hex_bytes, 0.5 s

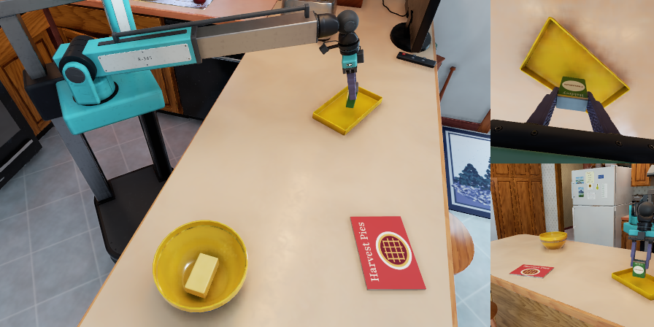R 392 778 1056, 27 96 -7, 23 0 97, 57. Camera 877, -1 74 67, 100 2 0

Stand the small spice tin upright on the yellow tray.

85280492180080080092B
